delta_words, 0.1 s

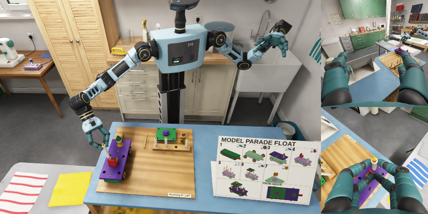R -290 696 541, 41 74 -53, -80 1 -60, 8, tips 19 -12 131, 19 12 131, -19 6 130, -19 -6 130. L 522 445 905, -58 17 -80, -80 7 59, 112, tips 19 66 131, 19 -66 131, -19 -66 131, -19 66 131. Base. Camera 945, -3 66 75, 100 4 0

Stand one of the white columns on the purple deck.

R left 34 down 58 near 15 cw 4 close 8t500508497i500485493m500490495r500510495 L right 0 tipaway 0 B500500500
